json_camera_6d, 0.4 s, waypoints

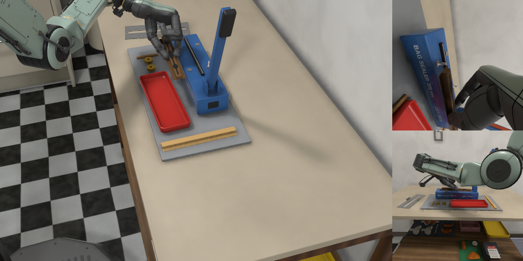R -73 -224 1271, 26 96 -7, 96 -25 16, 2, tips 20 41 149, 22 71 150, 8 53 82, -13 49 73. Camera 838, -1 -72 -69
{"arm": {"position": [-0.073, -0.224, 1.271], "rotation": [-0.135, 0.106, 0.985, 0.957, -0.245, 0.157], "gripper": 0.002, "thumb": [0.020, 0.041, 0.149], "index": [0.022, 0.071, 0.150], "middle": [0.008, 0.053, 0.082], "ring": [-0.013, 0.049, 0.073]}}

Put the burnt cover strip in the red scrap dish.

{"arm": {"position": [-0.096, -0.149, 1.239], "rotation": [-0.153, 0.120, 0.981, 0.948, -0.263, 0.180], "gripper": 0.000, "thumb": [0.021, 0.045, 0.148], "index": [0.022, 0.067, 0.149], "middle": [0.008, 0.053, 0.082], "ring": [-0.013, 0.049, 0.073]}}
